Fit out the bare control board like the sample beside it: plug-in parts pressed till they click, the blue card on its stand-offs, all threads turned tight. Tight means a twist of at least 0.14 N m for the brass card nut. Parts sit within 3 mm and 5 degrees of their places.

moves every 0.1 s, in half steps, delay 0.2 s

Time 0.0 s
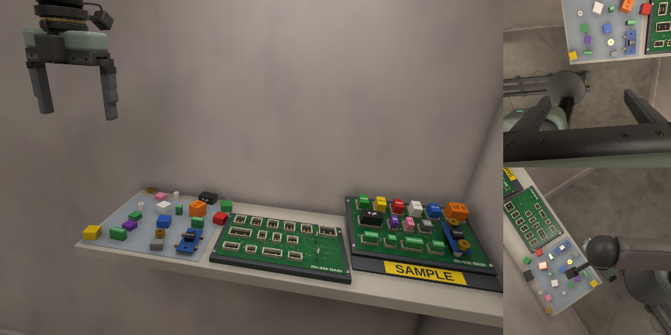C522 R427528374500600500599500483110e360465314

hold
R500494500
R500480500e500482500
R500464500e500464500
R500458500e500456500
R500462500e500458500
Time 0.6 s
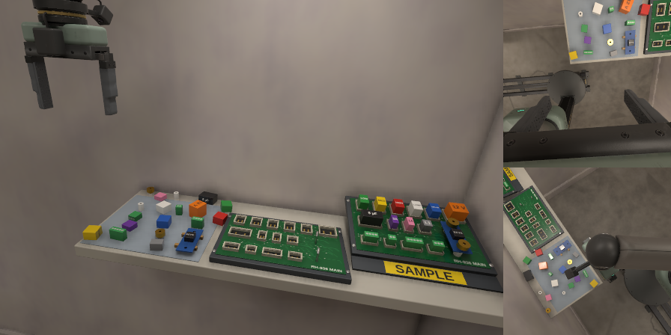C522 R427525374500600500599500483110e360464314

R500472500e500466500
R500488500e500484500
hold
hold
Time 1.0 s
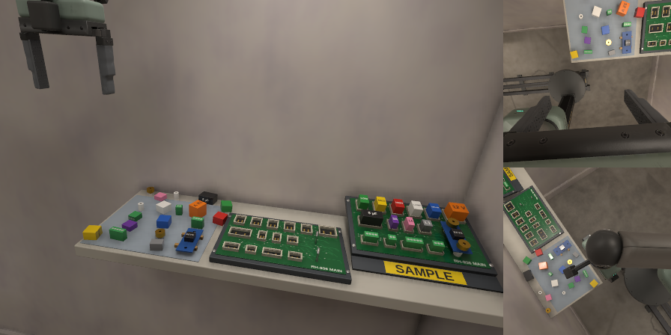C522 R427518374500600500599500483110e360455314

R500498500
hold
B500499500
B500491500
B500479500
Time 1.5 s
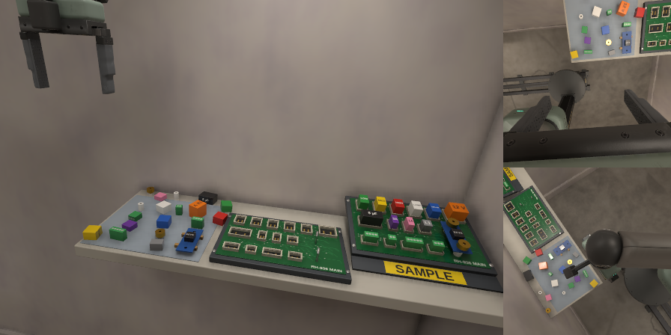C522 R427518374500600500599500483110e360455314

B500472500
B500476500
B500489499
B500499493
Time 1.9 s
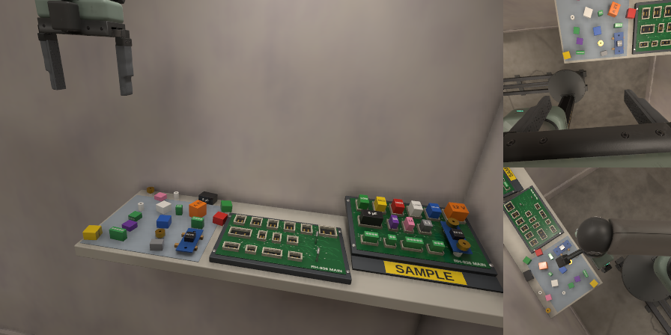C522 R437518373500600500599500483110e368455313

B500502483
B500501470
B500500459
B500500449
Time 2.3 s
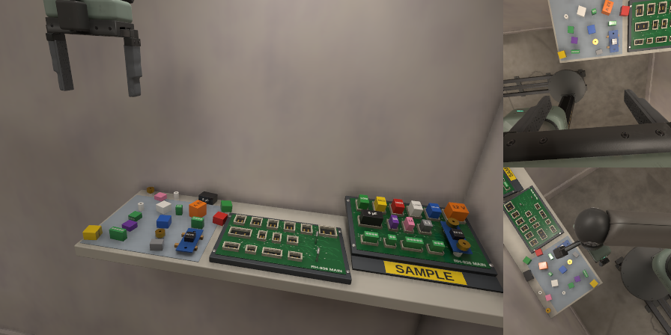C522 R440518370500600500598500480110e371455312

B500500441
B500500434
B500500429
B500500426
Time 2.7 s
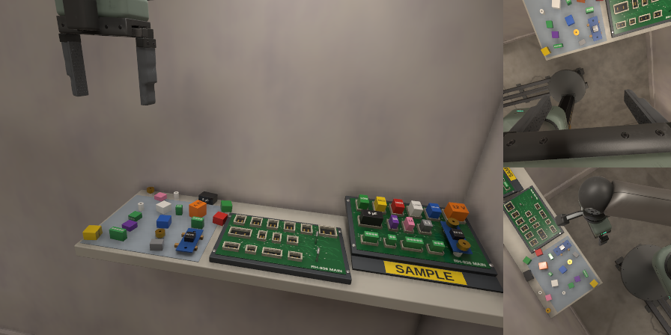C522 R452518355500600500593500464110e373455310

B500499425
B500499426
B500500429
B500501434
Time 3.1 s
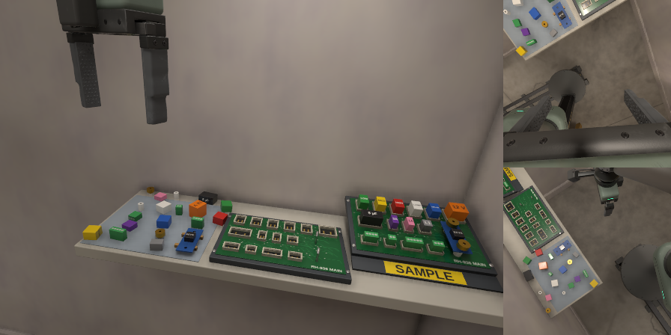C522 R464518332500600500582500443110e377455306

B500500440
B500500448
B500500458
B500500469
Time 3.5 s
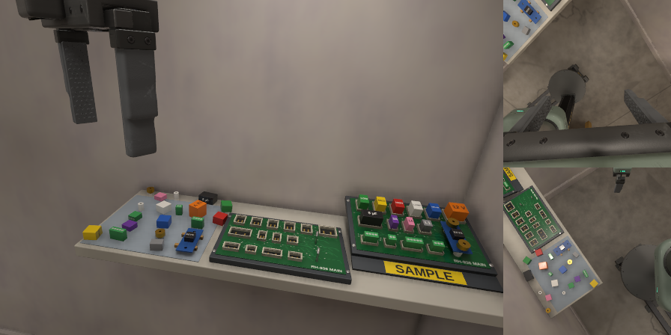C522 R469518311500600500570500428110e379455302

B500500480
B500500491
hold
hold
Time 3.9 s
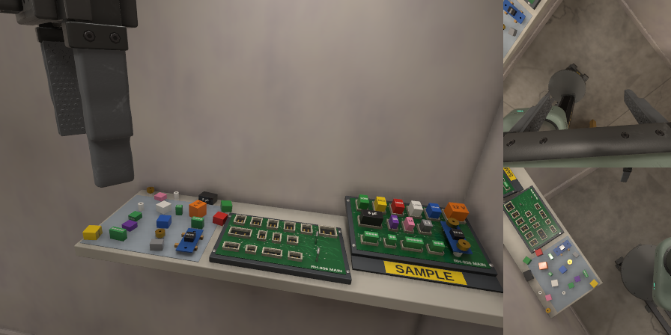C522 R470518301500600500563500422110e380455300

hold
hold
hold
R521514524511492497500
R542530552523482495500
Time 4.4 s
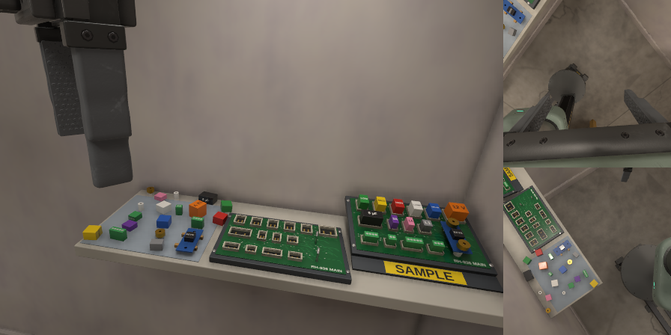C522 R470518301500600500563500422110e380455300

R555542569527476493500
R562546576531472489500
R567548580534472486500
R568550582536472485500
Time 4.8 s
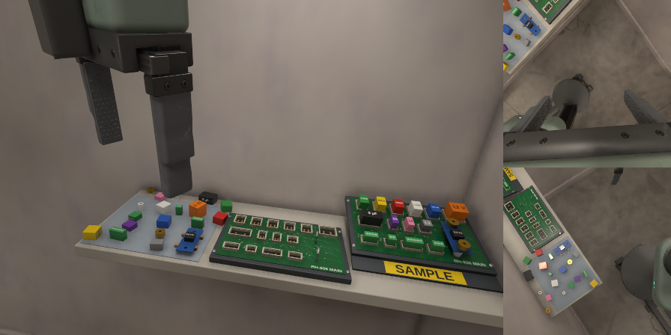C522 R478523311502599514572508431110e386456301

R567550583534472484500
R567548583534474481500
R565548582534476478500
R567548580533476477500
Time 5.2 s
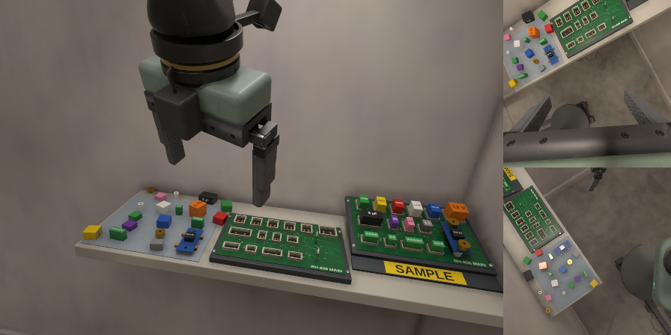C522 R493534329507592540586515451110e401460301

R568548582533476477500
R565548579533478477500
R555540569527484476500
R542530552520488481500
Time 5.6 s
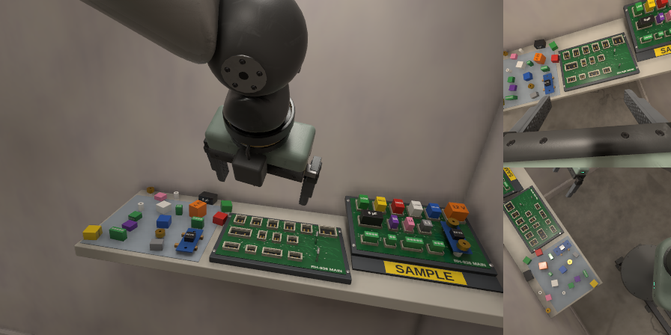C522 R508545347511577563596509472110e417468299

R522516529512494489500
hold
R500498500501500499500
hold
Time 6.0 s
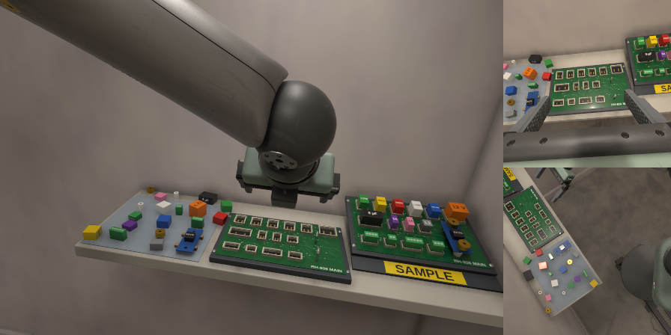C522 R517552359513565575598500482110e428476297

R496502501
R467512509491500503500
R436526520483500505460
R413536528476502507460
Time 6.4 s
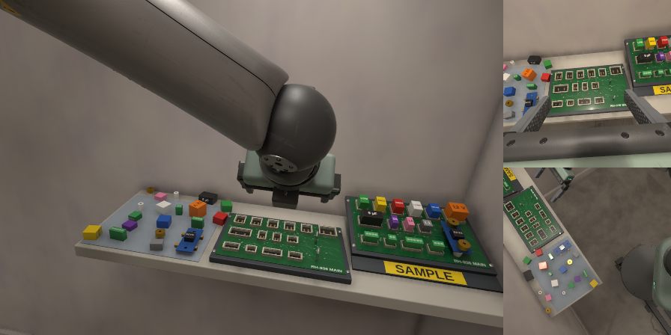C522 R517552359514564575598500482110e428476297

R402542531470502507460
R395542532469502508473
R395542532469502508500
R396544531470502507500
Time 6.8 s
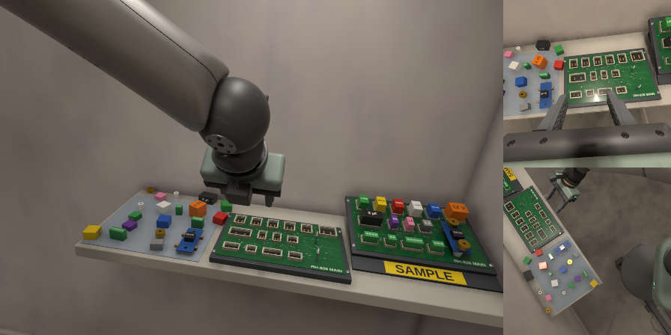C522 R499559364511577563598501481058e418469303

R398544532470502507500
R398542532469502508500
R396542534469502508500
R395544532470504507500
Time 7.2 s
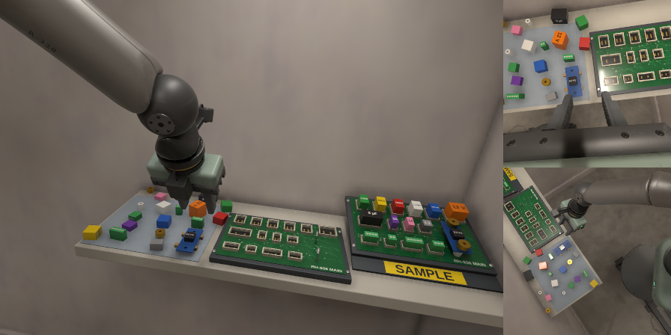C522 R475569372508590543598502479043e406463312

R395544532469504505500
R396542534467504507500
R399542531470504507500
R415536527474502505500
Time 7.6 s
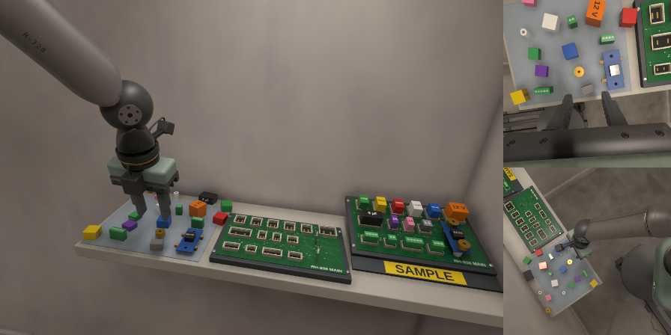C522 R452579379504598521597501476043e398462323

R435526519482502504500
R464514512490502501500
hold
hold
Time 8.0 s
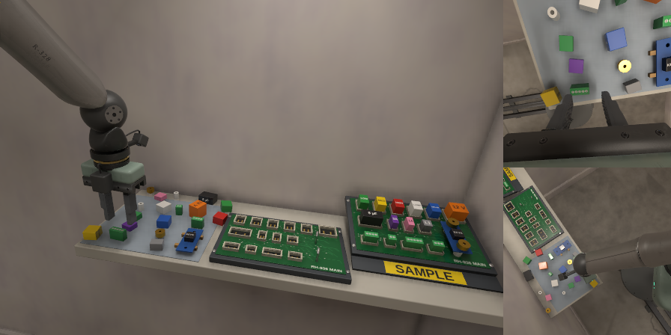C522 R433587385501600502597500474043e393464333

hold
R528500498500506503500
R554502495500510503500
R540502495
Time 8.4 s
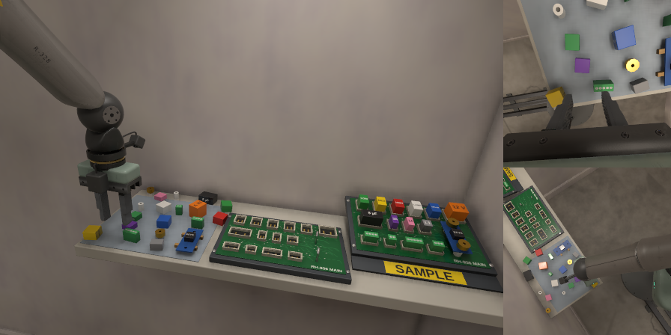C522 R432587385501600500597499474043e393464334

R511500497500502500500
hold
hold
R499516501
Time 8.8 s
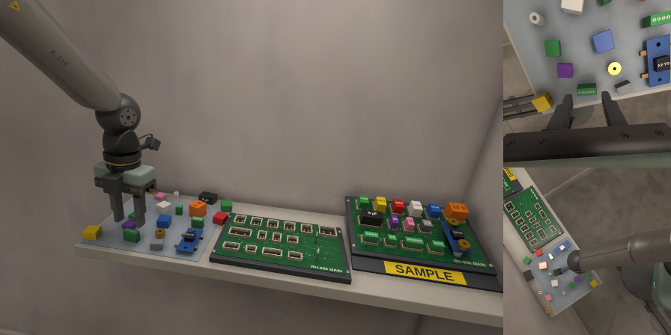C522 R439587384499600500595501469043e397466335

R500534503
R500540503
R500534500501502499500
R499520499
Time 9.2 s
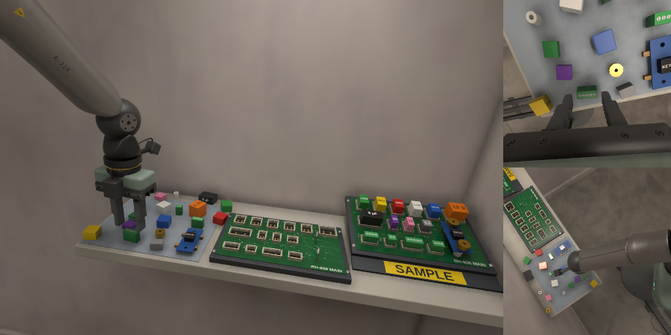C522 R439591385499600500595501469043e399467337

hold
hold
R500500500500500500460
R500500500500500500460
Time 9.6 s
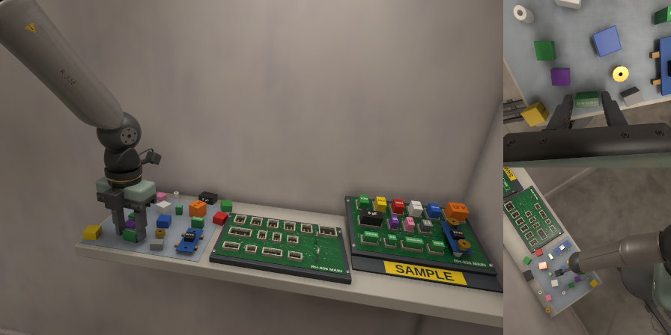C522 R439596385500600500595500468043e400469339

R500500500500500500490
R500500500500500500490
R500500500500500500490
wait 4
R506480500
R517460497500498500500
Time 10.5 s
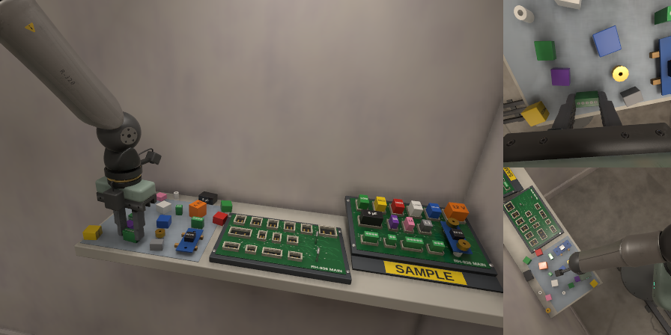C522 R439596385500600501595500468032e400469339

R545462492
R578476489499496501500
R596488485499494501500
R604496483499494499500
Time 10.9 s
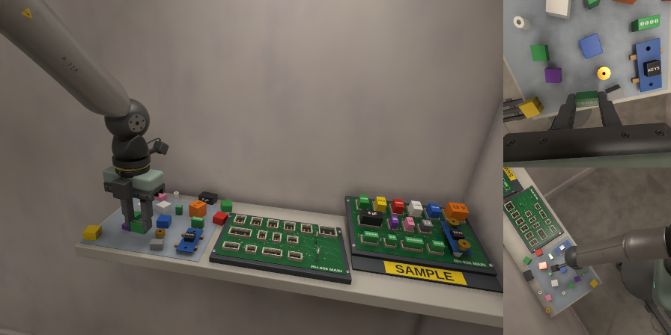C522 R446589384500600500595500470032e400468336

R605500485500494497500
R603502486501494499500
R604500483
R604500483500496500500
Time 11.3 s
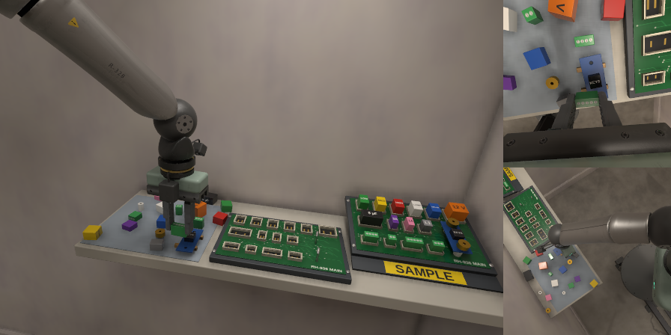C522 R469588380500600500597500475032e411473336

R605500485500494500500
R605502485501494499500
R604502483500494497500
R599500485499494499500
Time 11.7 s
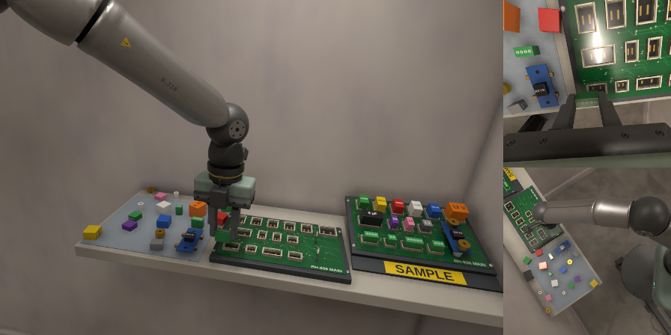C522 R493588377499600500598501478032e425482336

R582502490500496500500
R560506493501498499500
R533502496
R510500499
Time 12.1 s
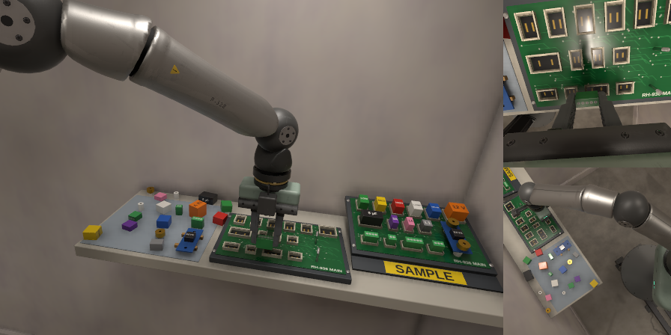C522 R513589374499600500598501482032e437495336

hold
hold
R499510501
R500520503500498500500
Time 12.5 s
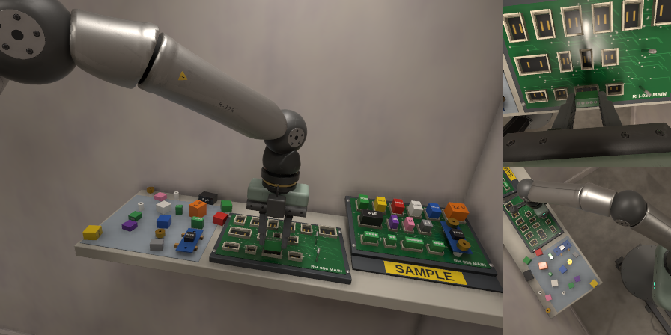C522 R515589373500600500598500482032e439498335

R500530503
R500534500
R500542500
R500546500
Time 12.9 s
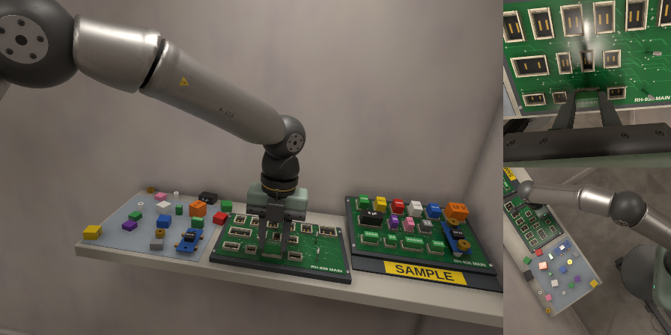C522 R515592373501600500599499483032e440499336

R500542500
hold
hold
R500520500
R500502500
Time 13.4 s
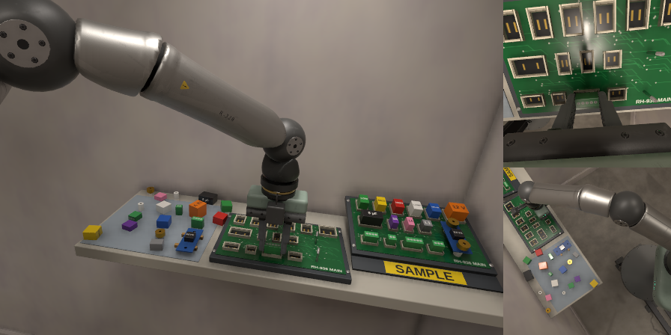C522 R515593373500600501599500483032e441500336

R500498500
hold
R500496500
hold
R500496500500500500510
R500496500500500500508
hold
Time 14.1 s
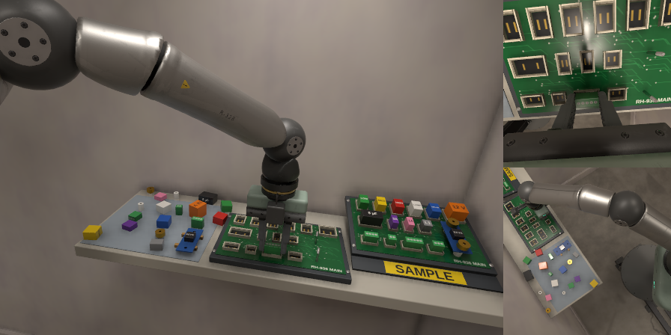C522 R515593373500600500599500483032e440499336

hold
R500498500
R500480500
R497460503
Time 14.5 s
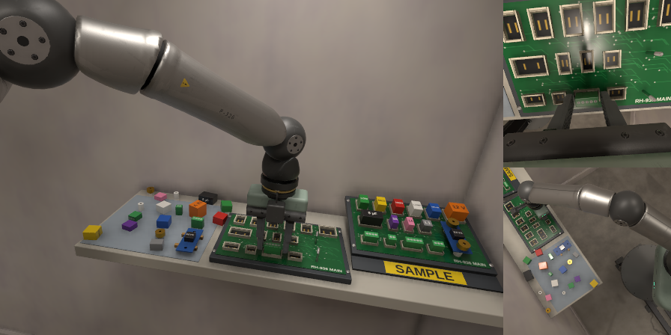C522 R515592373500600500599500483040e440499336

R484448512500490503500
R470446526503478506500
R450464546508464509500
R430486562511450512503
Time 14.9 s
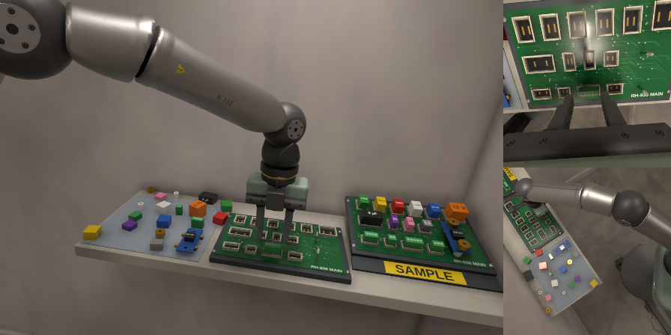C522 R514584375499600501599501486040e438496335

R421498571514442512500
R420500569515442510500
R420498569518444510500
R421498571518444510500
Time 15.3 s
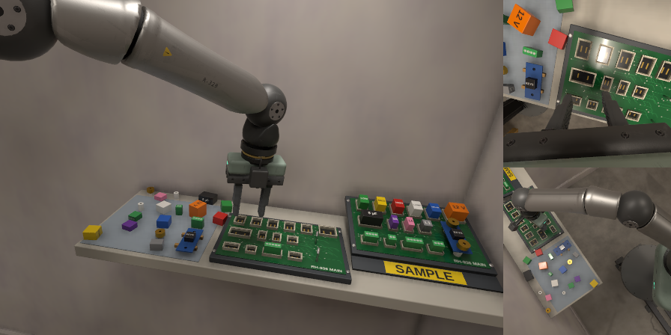C522 R500579388491599507597508522043e435492335

R420498569520444509500
R421502568523446506500
R433514560521454505500
R448528547515464505500e504514513
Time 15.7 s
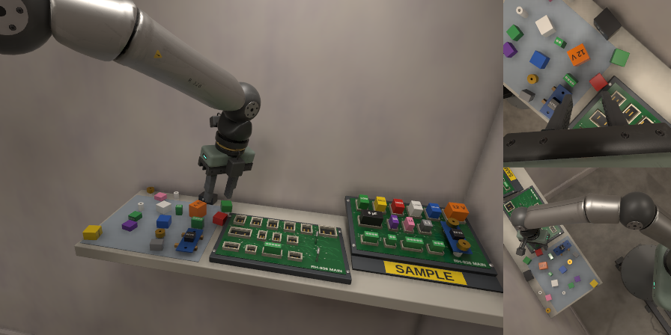C522 R484579401481597513581508558043e433491336

R471534528510478502500e505514514
R487532510504492501500
R497520500
hold
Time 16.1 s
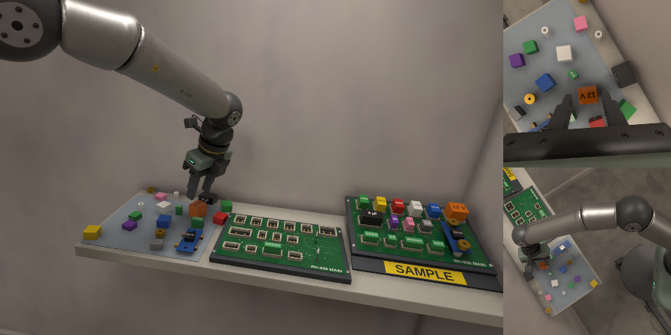C522 R470584414472594519557500582043e434493338

R500500500
hold
R500500500499500496500
R501502499489500483500
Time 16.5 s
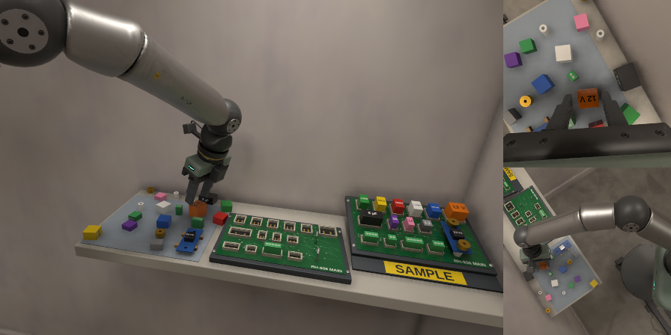C522 R470587414472594519556500583043e435494338

R503506500478498469500
R503516500475498463500
R504526499478498466500
R501528499488498479500
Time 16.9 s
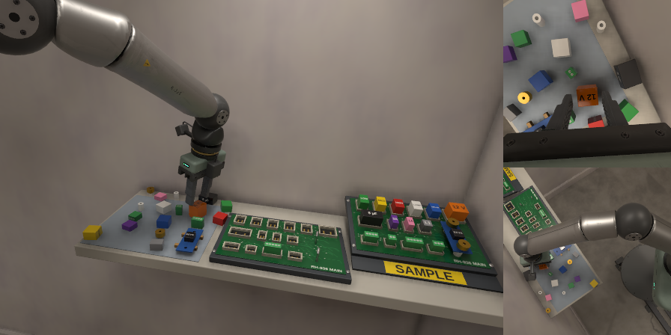C522 R470588414487599508556500583043e430491343

R500526500
R503516497499500499500
R500506500500500500460
R499500501500500500460
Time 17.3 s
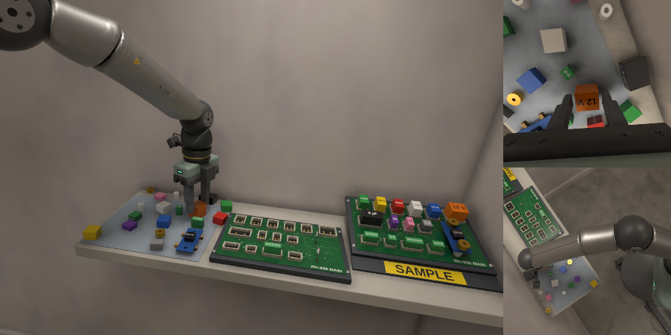C522 R471594413500600500555500584043e424490349

R500498500500500500460
hold
hold
hold
